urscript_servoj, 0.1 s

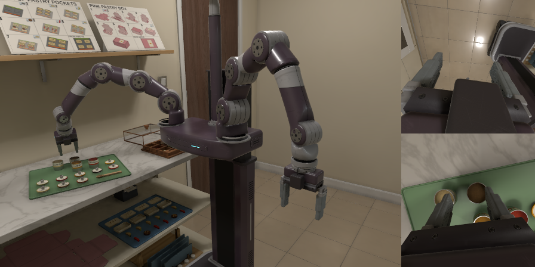R joints 40 51 11 76 -38 40 -84, 406 -588 90, -14 -40 -91, -96 29 2, 62. L joints 72 21 30 101 0 27 -72, 174 527 97, 0 0 -100, 0 -100 0, 94. Torso joints 763. Base. Camera 885 858 542, -67 -69 -27, -71 71 -4
servoj([0.6898, 0.8970, 0.1852, 1.3208, -0.6681, 0.6957, -1.4634]) # right
rq_move(87) # right
servoj([1.2490, 0.3675, 0.5314, 1.7691, 0.0000, 0.4751, -1.2491]) # left
rq_move(0) # left
set_torso([0.763])
set_base([0.000, 0.000, 0.0000])

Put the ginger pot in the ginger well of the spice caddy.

servoj([0.6637, 1.0339, 0.1114, 1.1524, -0.5944, 0.7474, -1.5926]) # right
rq_move(79) # right
set_base([0.000, 0.000, -0.0002])
